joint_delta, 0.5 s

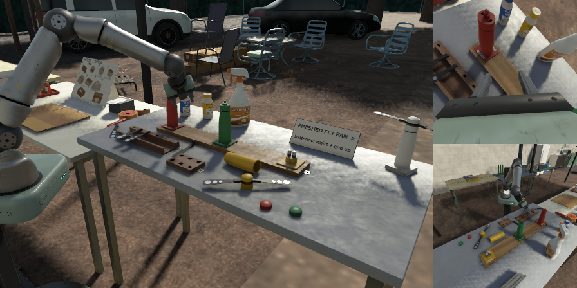R joints -49 34 -36 91 67 61 55, 560 361 176, 7 64 -76, 93 23 28, 58. Torso joints 500. Base. Camera 684 -920 566, 1 91 -41, 100 -1 0

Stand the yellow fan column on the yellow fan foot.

R559549462472440447327500 T501 B500500500
